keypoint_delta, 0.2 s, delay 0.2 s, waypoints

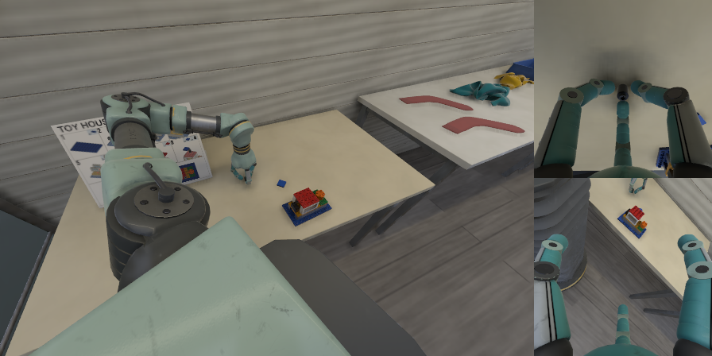R 395 301 22, -58 56 59, 73 2 69, 142, tips 0 -82 147, 71 41 147, -71 41 147. L -88 556 490, 0 100 0, 62 0 78, 26, tips 0 21 147, 18 -11 146, -18 -10 146. Base. Camera 576, 0 75 66, 100 0 0

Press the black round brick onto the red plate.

R501501500499499500499499500 L500500499491499489509499512t500491500i494504500m506504500 B500500500
